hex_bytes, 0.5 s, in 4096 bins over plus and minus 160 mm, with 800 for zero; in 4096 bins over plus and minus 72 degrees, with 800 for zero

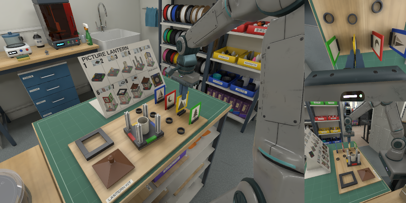R 126 384 588, 0 100 1, -65 -1 76, 3. Camera 492, -1 57 82, 100 2 0

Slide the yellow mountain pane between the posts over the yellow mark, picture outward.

AC28B85A181F7F4D3BFEE
